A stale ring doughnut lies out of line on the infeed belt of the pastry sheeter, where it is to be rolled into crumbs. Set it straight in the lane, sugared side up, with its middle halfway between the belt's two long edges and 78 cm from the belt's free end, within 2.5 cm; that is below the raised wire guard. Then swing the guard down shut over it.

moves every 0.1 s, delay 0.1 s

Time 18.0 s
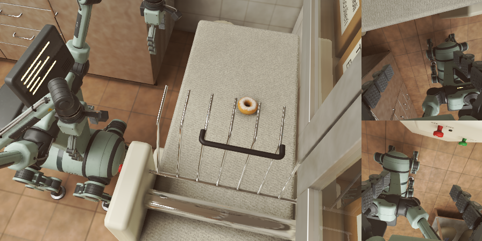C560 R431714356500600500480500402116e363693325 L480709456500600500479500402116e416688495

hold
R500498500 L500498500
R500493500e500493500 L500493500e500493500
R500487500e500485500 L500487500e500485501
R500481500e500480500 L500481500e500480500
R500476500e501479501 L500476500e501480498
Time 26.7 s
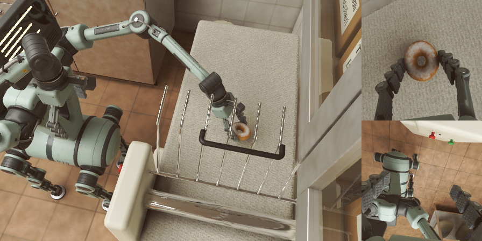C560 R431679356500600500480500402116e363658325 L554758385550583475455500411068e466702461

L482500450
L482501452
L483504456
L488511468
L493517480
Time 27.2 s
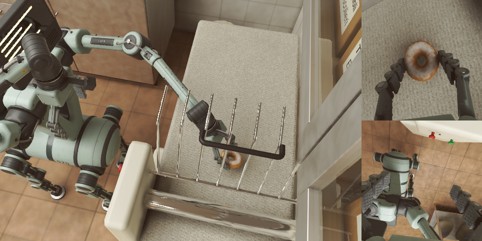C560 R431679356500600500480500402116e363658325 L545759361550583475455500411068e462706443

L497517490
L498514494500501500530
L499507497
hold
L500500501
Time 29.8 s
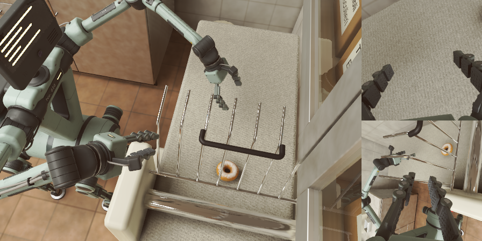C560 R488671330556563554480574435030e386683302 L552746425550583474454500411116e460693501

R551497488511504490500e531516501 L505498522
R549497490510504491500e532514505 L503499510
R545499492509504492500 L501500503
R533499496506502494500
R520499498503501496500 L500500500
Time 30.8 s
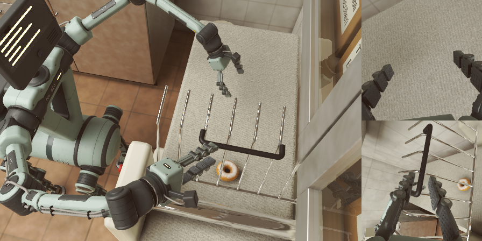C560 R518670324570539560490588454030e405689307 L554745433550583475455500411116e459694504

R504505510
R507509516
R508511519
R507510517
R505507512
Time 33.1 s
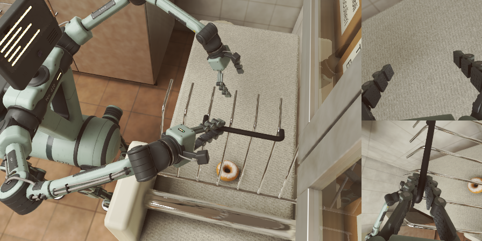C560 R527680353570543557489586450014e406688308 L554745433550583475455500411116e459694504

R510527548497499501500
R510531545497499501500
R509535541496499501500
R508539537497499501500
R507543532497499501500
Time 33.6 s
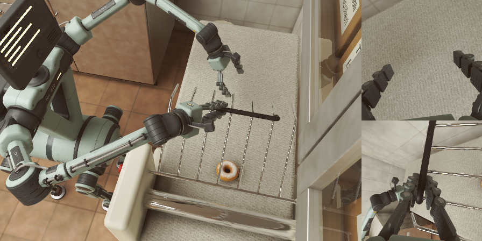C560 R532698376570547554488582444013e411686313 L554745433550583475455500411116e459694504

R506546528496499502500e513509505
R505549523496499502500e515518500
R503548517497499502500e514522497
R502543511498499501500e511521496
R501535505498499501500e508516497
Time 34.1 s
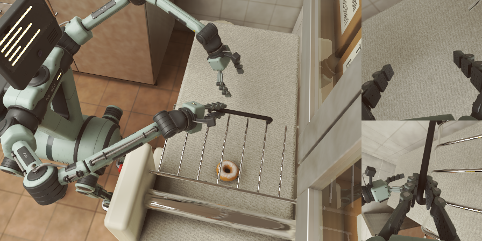C560 R534720387569551552488579439013e417692314 L554745433550583475455500411116e459694504

R500526502498500501507e505511498
R500518499
R499512498499500501500
R499508497
R499507497
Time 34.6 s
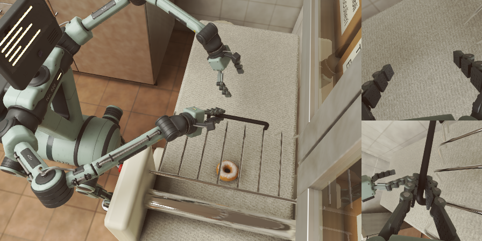C560 R534731389568552551487577437013e420697314 L554745433550583475455500411116e459694504

R499506497
R499506497
R499506496
R499506496
R499505496499500501500
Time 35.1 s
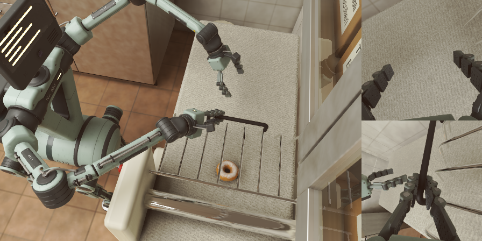C560 R534733390568552551488577438013e420698314 L554745433550583475455500411116e459694504

R499504496
R499504496
R499504496
R499503496
hold
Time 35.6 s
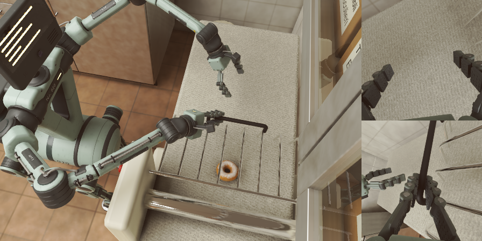C560 R534735390568553551487577437013e420699314 L554745433550583475455500411116e459694504

hold
R500500500500500500500
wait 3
R500499500500500500515
hold
hold
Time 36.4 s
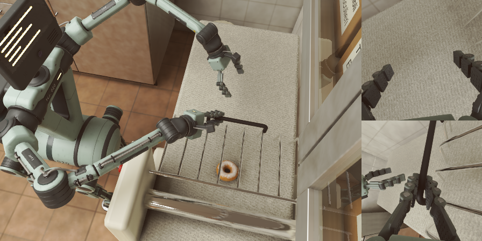C560 R534735390568553551487577437013e420698314 L554745433550583475455500411116e459694504

hold
R500500499
hold
R499499497
R496495492
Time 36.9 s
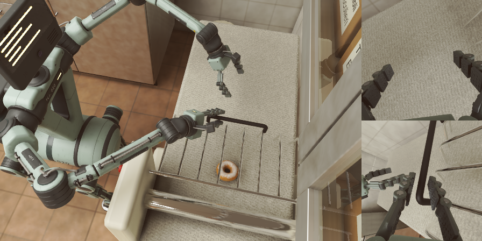C560 R534735389568553551487577437028e420698313 L554745433550583475455500411116e459694504

R492487486500500501500
R486475482
R480465484500500500540
R474459493500500500540
R472459500500500500540
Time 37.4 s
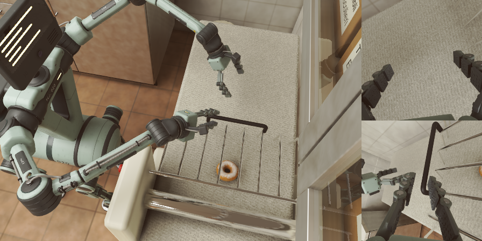C560 R525720382568553551487577437028e410694308 L554745433550583475455500411116e459694504

R473460503500500500540
R476466502500500501540
R483476502500500501540
R491486502500500500540
R497495501500500500540
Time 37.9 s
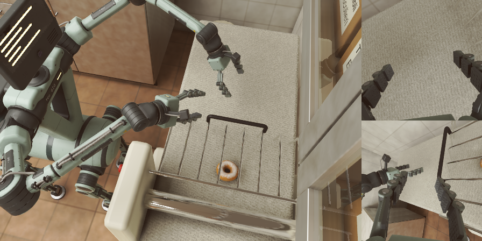C560 R514704383568553550487577437074e402687307 L554745433550583475455500411116e459694504

R499498500500500500540
R500500500500500500528
hold
hold
hold
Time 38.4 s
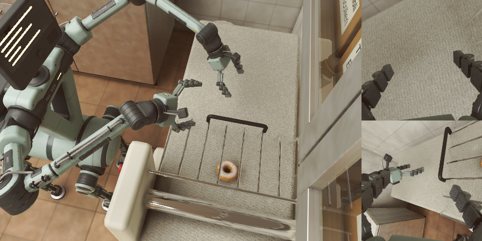C560 R514703383568553550486577437116e402687307 L554745433550583475455500411116e459694504

hold
hold
hold
hold
hold
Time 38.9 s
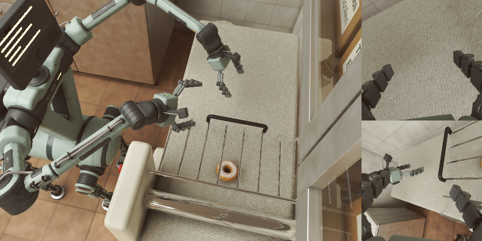C560 R514703383568553550487577437116e402687307 L554745433550583475455500411116e459694504

hold
hold
hold
hold
hold
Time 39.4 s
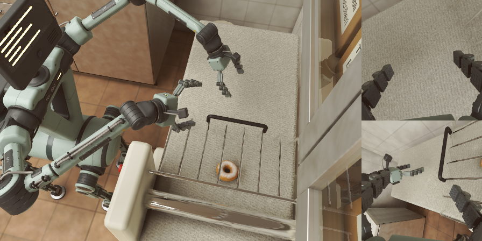C560 R514703383568553550487577437116e402687307 L554745433550583475455500411116e459694504

done
